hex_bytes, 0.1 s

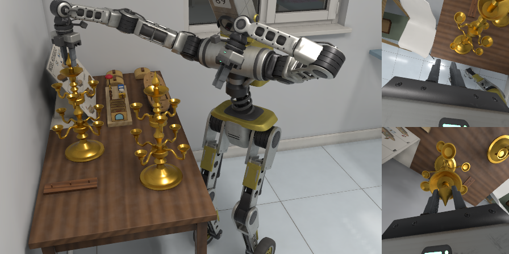R -480 543 1473, 0 100 0, 86 0 -52, 31. L 86 536 1234, -42 88 -24, -25 15 96, 24. Base. Camera 1743, 0 50 87, 100 1 0

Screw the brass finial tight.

8008008007FF8016BEFFF800800800800800800C86800800800
